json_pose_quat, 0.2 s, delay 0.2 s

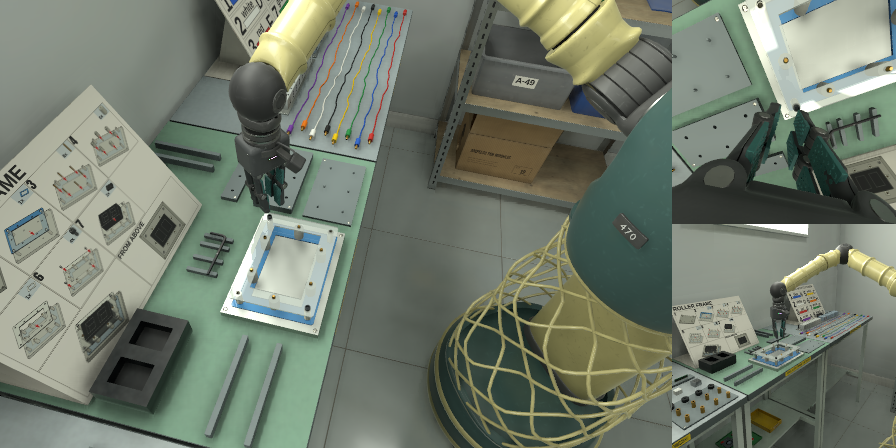R 734 -333 946, 0 0 -100, 94 34 0, 21. Base. Camera 843 234 1568, -26 -57 -77, -94 34 6
{"arm": {"position": [0.734, -0.333, 0.946], "rotation": [0.002, -0.575, -0.818, -0.001], "gripper": 0.021}, "base": [0.000, 0.000, 0.000]}

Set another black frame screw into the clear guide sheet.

{"arm": {"position": [0.728, -0.378, 0.945], "rotation": [0.003, -0.226, -0.974, -0.001]}}
